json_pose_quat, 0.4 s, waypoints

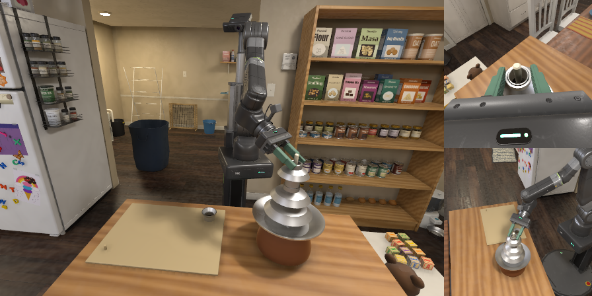R 619 -18 309, 73 48 -49, 55 -84 0, 42. Base. Camera 1148 -330 565, -92 16 -35, 16 99 3
{"arm": {"position": [0.619, -0.018, 0.309], "rotation": [0.143, -0.828, -0.246, -0.483], "gripper": 0.042}, "base": [0.000, 0.000, 0.000]}

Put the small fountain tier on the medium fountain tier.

{"arm": {"position": [0.618, -0.017, 0.285], "gripper": 0.032}}
